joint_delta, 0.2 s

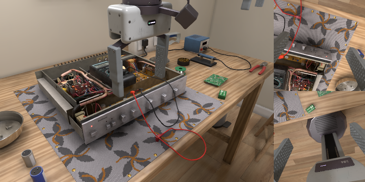R joints 152 4 -103 90 -84 61 173, 378 6 330, 0 0 -100, 0 -100 0, 104. L joints -8 140 0 97 -70 47 110, 382 494 225, 0 0 -100, 0 100 0, 104. Torso joints 568. Camera 137 730 400, 63 -58 -51, -67 -74 0

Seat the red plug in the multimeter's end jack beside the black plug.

R500500500501500500500500 L500500500501500501501492
